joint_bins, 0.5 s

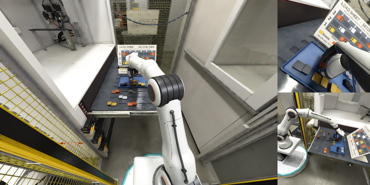R joints -19 31 72 -25 46 8, 790 234 44, 2 0 -100, 100 9 2, 24, tips 22 45 176, 33 90 178, 9 90 177, -14 57 90, -30 56 81. Torso joints 277. Base. Head 0 42. Camera 26 157 562, 74 0 -67, 0 -100 0

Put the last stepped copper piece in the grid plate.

128 127 125 128 133 125 17 128 128 128 128 127 128 128 127 128 128 129 122 127 129 124 128 128 128 128 128 128
